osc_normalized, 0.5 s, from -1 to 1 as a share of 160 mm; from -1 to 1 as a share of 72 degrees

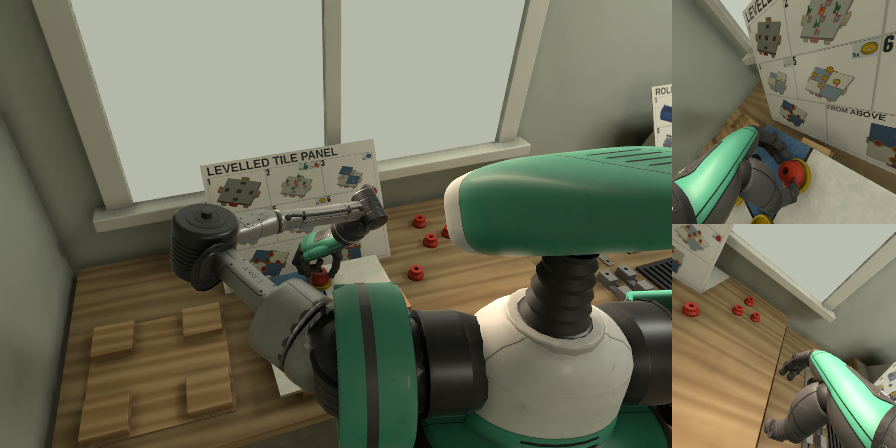R 441 -276 156, 0 1 -100, 99 10 0, 64, tips 15 7 124, 24 86 126, 7 87 125, -10 41 66, -22 39 59. L 476 250 88, 2 0 -100, -25 -97 0, 36, tips 15 -21 124, 24 -72 125, 6 -72 125, -10 -40 66, -21 -39 60. Base. Camera -300 258 798, 80 -5 -60, -6 -100 0

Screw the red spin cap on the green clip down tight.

[0.000, 0.000, 0.000, 0.000, 0.000, 0.000, -0.34, 0.000, 0.000, 0.000, 0.000, 0.000, 0.000, 0.000, 0.000, 0.000, 0.000, 0.000, 0.000, 0.000, 0.000, 0.000, 0.001, 0.005, 0.002, -0.001, -0.002, -0.018, 0.43, 0.001, -0.024, 0.000, 0.000, 0.017, 0.000, 0.000, 0.028, 0.000, 0.000, 0.000, 0.000, 0.000, 0.000, 0.000, 0.000, 0.000, 0.000]
